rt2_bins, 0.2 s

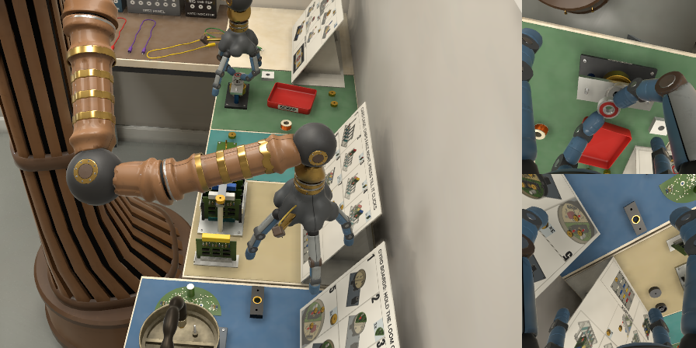R 445 -679 1013, 0 0 -100, 0 100 0, 195, tips 0 -110 179, 109 0 179, 0 109 179, -109 0 179. L 468 175 892, 0 0 -100, -66 75 0, 24, tips 0 21 162, 116 0 177, 0 -23 162, -115 0 177. Base. Camera 143 -1465 1973, 19 72 -67, 98 -21 5

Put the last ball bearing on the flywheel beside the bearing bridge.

0 128 128 128 128 128 128 0 128 128 128 128 128 128 128 128 128 128 128 128 131 137 122 128 128 128 243 128 128 128 128 128 128 128 128 128 128 128 128 128 128 128
